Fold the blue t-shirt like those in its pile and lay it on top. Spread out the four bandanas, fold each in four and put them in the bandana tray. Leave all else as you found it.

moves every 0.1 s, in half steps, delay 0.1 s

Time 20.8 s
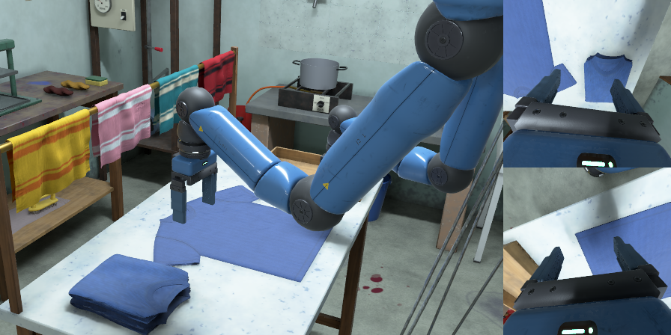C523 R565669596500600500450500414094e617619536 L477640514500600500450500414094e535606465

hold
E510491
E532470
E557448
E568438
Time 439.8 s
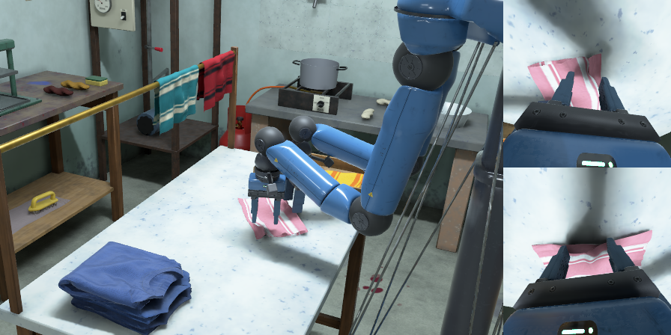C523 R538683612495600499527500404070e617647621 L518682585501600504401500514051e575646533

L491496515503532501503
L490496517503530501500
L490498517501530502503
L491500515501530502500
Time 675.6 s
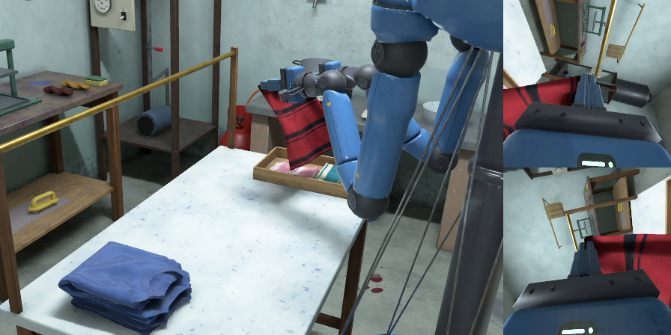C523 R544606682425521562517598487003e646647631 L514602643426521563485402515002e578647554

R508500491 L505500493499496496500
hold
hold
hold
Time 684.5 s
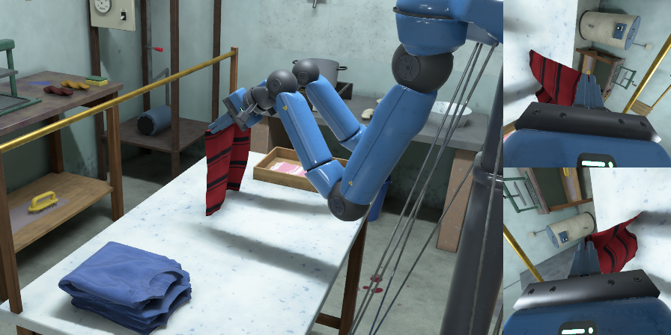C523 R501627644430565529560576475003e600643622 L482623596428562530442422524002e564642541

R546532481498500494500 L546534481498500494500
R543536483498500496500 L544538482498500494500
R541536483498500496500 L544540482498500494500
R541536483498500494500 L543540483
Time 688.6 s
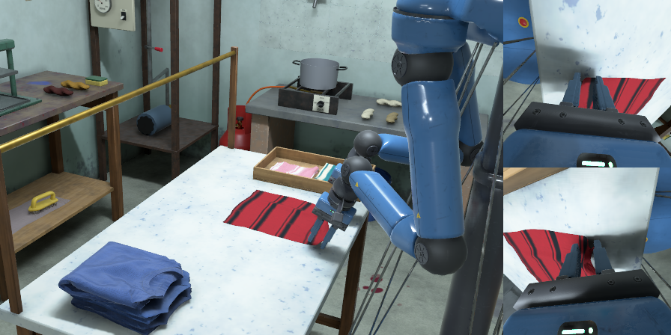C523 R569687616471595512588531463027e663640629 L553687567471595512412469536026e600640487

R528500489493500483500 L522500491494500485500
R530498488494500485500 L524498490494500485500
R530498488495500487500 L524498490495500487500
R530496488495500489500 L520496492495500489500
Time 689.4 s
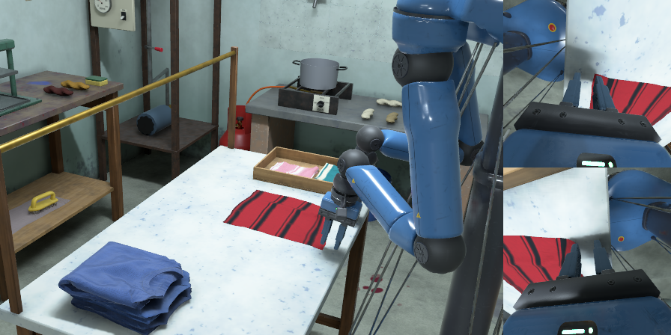C523 R579686612487599506591514462027e663640630 L560686564487599506409486538026e601641489

hold
R500498500499500498505 L500498500500500500505
R503490501 L500490500499500498500
R503480501499500498512 L501480502499500498512
R502476506 L498474505498500496500
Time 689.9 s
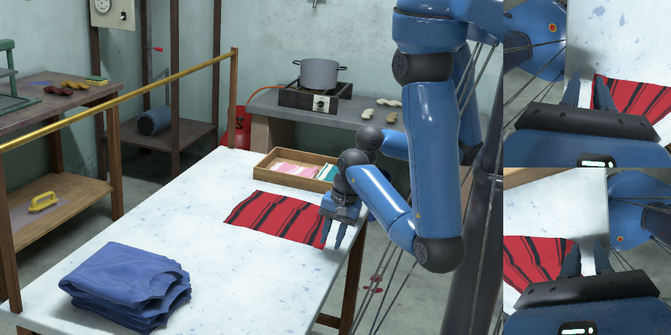C523 R579685612488599505592513462028e663640629 L560685564487599505408486538031e601641490

R495474509498500496506 L490474508498500496506
R479474517 L475476517498500496500
R462478524498502496503 L458478524497502497504
R449482529 L446482531
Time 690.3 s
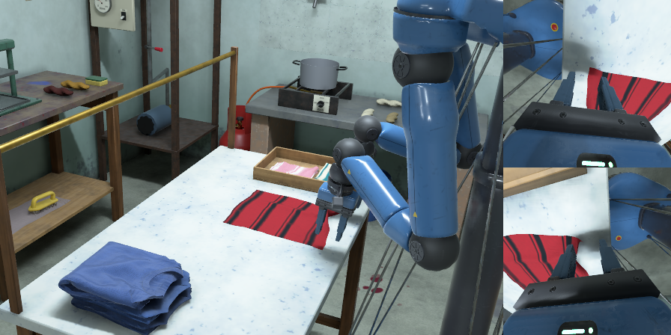C523 R578679614489599504592511462045e660641626 L557679566490599505408489538044e599643496

R444488532498502496500 L441488535499502498500
R446494531 L444494532498502496500
R451500529500500496500 L450498527498500496500
R455504527500500496500 L453504528498500496500
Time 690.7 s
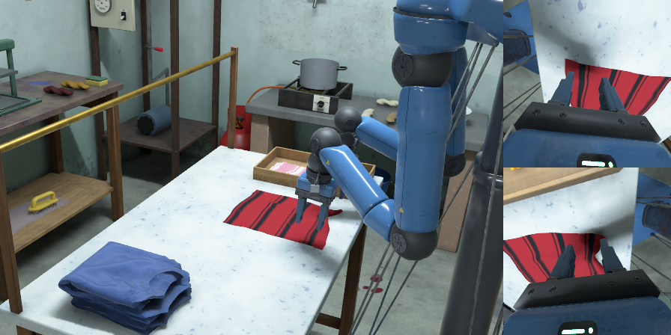C523 R566676621492600503591508460048e646646620 L545676573492600503409492540048e593647511

R452508526498500496503 L452508526498500496503
R450514527498500494500 L452512526498500494500
R452518526498500494500 L452516526498500494500
R456518525498500496500 L456520525498500496500
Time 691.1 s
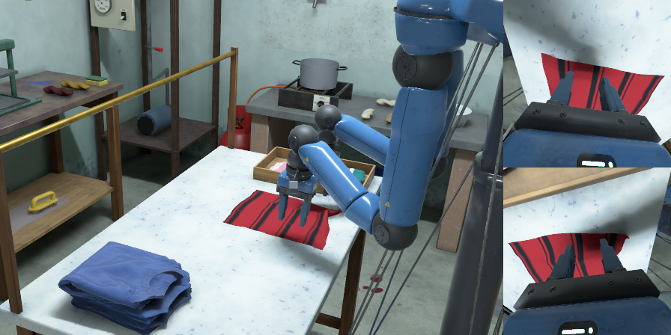C523 R555678627496600501592504460049e632647619 L534678579497600502408496540051e585647521

R463518522498500496500 L463520520498500496500
R474516515 L473516513
R482512509499500498500 L482510509499500498500
R491506504 L492506506
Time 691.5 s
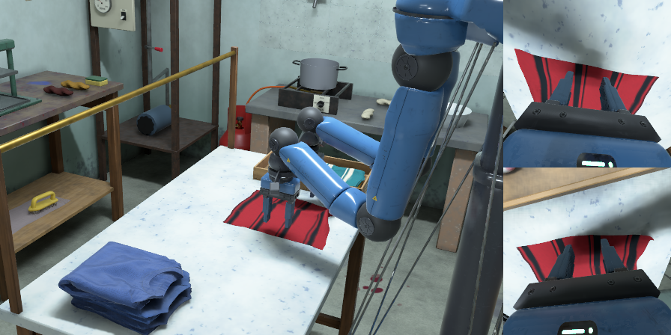C523 R547683632500600500592500460051e623647620 L526683584500600500408500540051e579647528

R496500502
hold
hold
R502502499500504500500 L499502498
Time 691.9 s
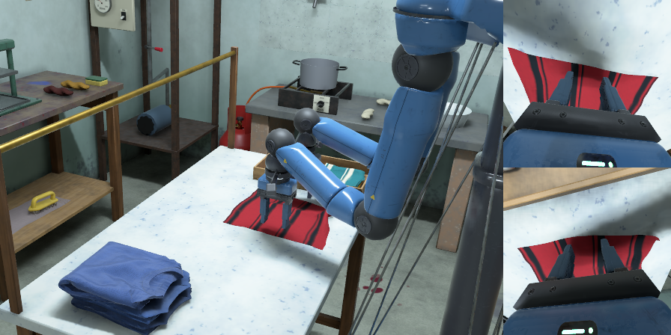C523 R545683633500600500592500460051e621647621 L525683584500600500408500540051e578647529

R502506499500506500500 L497506499
R499510498500506500500 L497510497500502500500
R499514498500508500500 L497512497
R501516497500506500500 L497516499
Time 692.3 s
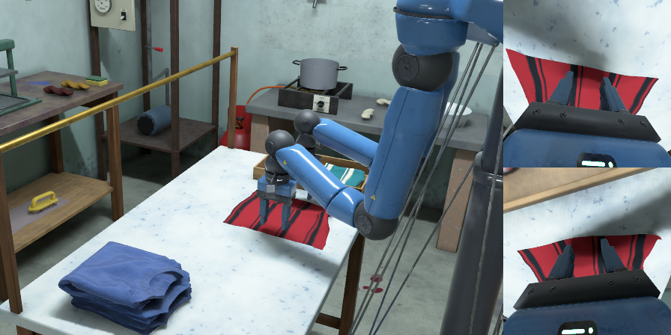C523 R546685632500600500590500457051e622647621 L524685584500600500409500541051e578647529

R501516497500504500500 L497518499
R500516500 L499516498
R500514500 L500514500
R500510500 L500510500
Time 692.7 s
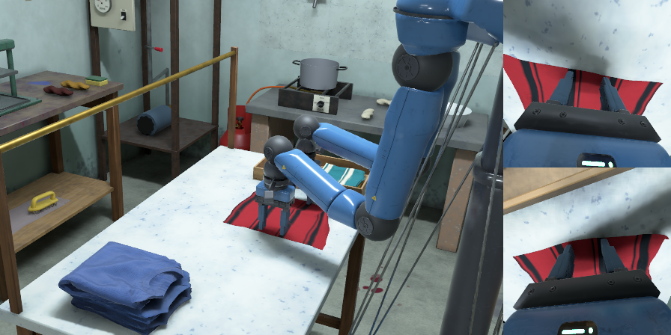C523 R546689632500600500589500454051e623647620 L524689584500600500409500541051e579647528

R500506500 L500506500
R498506501 L498506501
R494506502 L494504502
R490506502 L490504502500502500500
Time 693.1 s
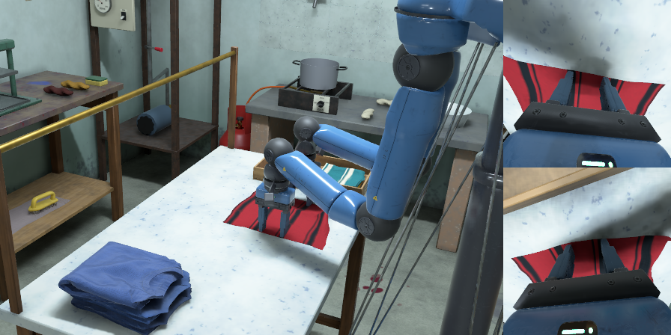C523 R546689632500600500589500454051e622647621 L524690584500600500409500541051e578647528

R486506503 L486504502
R483506505 L482504503
R481506506 L480504504
R483506505 L480504504
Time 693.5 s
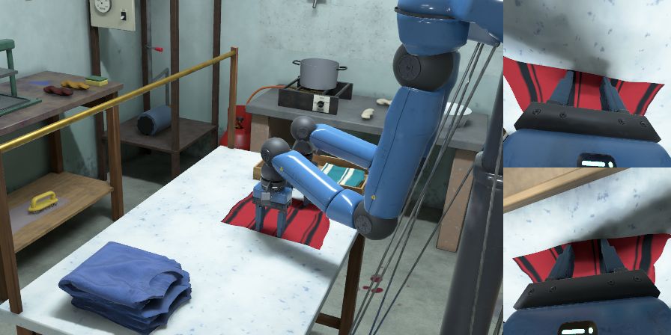C523 R543689633500600500589500454051e620647621 L521690584500600500409500542051e577646529

R483506505 L480504504
R480506504 L479504502
R480506504 L481504501
R483506505500500500500 L482504503
